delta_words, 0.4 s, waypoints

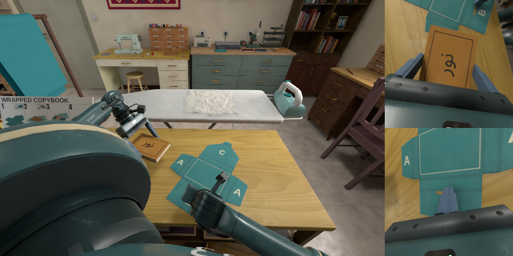R 22 521 279, -7 81 58, 89 31 -33, 0. L -179 443 451, 51 82 -24, -41 0 -91, 105. Base. Head 44 38. Camera 538, 0 62 78, 100 0 0

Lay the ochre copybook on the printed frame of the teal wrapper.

R right 20 down 3 near 35 ccw 5 tipright 3 L up 1 close 17 B500500500
